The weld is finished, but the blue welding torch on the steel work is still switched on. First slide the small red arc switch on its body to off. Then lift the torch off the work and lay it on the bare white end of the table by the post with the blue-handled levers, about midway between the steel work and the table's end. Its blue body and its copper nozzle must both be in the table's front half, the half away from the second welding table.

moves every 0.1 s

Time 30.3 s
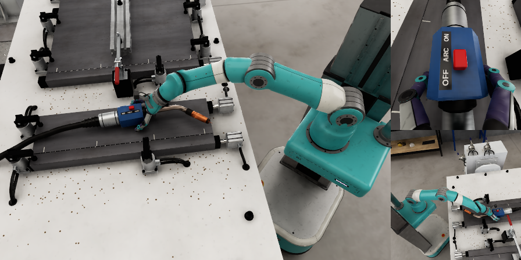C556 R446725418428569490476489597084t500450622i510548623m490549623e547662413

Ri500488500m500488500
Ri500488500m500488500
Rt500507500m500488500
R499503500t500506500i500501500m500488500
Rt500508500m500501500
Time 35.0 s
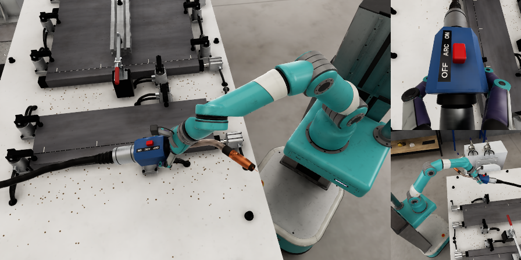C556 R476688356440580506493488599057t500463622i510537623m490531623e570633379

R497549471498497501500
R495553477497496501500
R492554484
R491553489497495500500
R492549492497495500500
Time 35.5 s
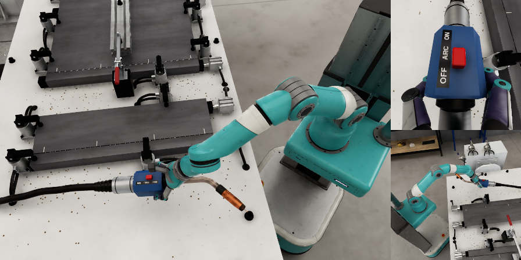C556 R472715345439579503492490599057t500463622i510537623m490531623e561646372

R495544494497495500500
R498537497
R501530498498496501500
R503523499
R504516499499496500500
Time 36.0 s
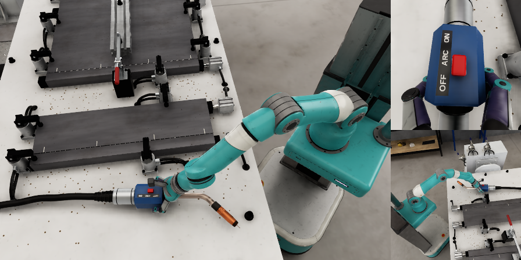C556 R469734344438578500491492599057t500463622i510537623m490531623e556657370

R504508500
hold
hold
hold
R503501500t500514498i500488499m500489498
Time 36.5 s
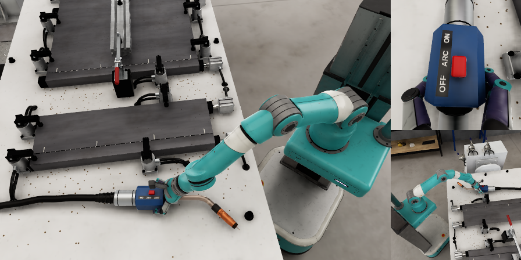C556 R469736344437578500490493599057t500463622i510537623m490531623e555658369

R503500500t500500499i500500501m500499500
Rt500499500i500501500m500501500
Rt500498500i500502500m500502500
Rt500497500i500502500m500503500
R501499500t500493500i500506500m500512500
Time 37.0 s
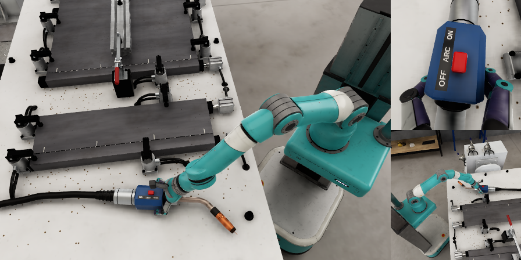C556 R470736344438578498488493599064t500459622i510541623m490534623e555658370

R501491500t500487500i500513500m500520499
R503482501500499500500t500491500i500510500m500517499
R506471503499499501500t500495500i500504500m500508499
R509463505499499503500m500501500
R512458507498500503500
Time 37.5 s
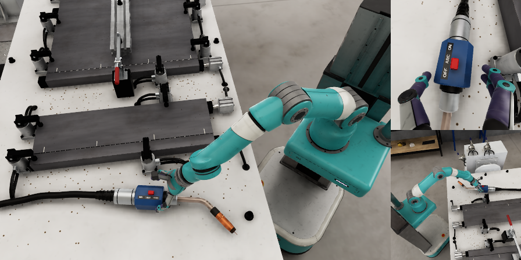C556 R472723345436576496486494599088t500449622i510551623m490551623e559649372

R516457508498500503500m500499500
R518459510498499504500
R518464511499499504500
R515472510499499502500
R511481507499500501500
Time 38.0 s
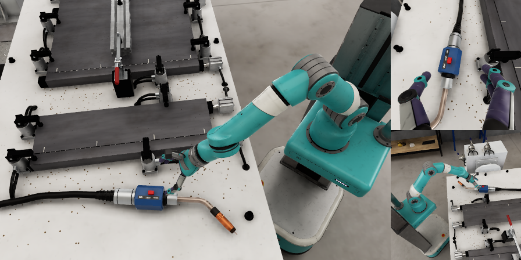C556 R480704350431572492485496599088t500448622i510551623m490551623e571633379

R506490503
hold
R500500500500500500500
hold
hold
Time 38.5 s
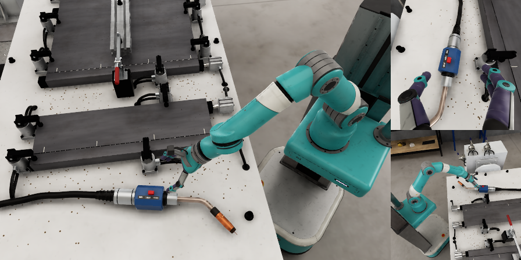C556 R481703350431572492485497599088t500448622i510551623m490551623e573631380

hold
hold
hold
hold
hold
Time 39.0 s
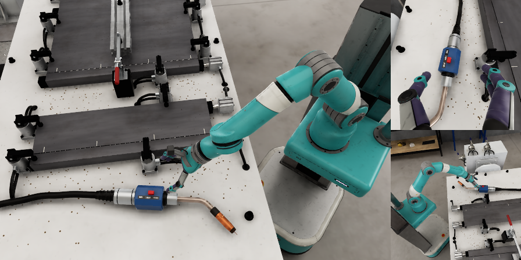C556 R481703350431572492485497599088t500448622i510551623m490551623e573631380

hold
hold
hold
hold
hold
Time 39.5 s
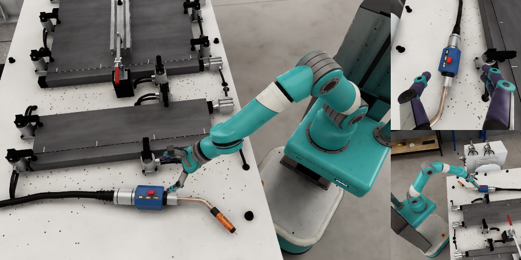C556 R481703350431572492485497599088t500448622i510551623m490551623e573631380

done
